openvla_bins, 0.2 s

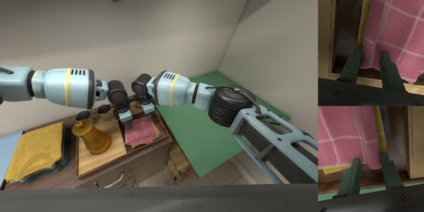R -61 59 581, 2 70 72, -45 -63 63, 30. L -156 92 551, 2 70 72, 44 64 -63, 30. Base. Camera 519, 0 -66 -75

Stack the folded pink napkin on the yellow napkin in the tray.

128 128 128 128 128 128 68 128 128 128 128 128 128 69 128 128 128
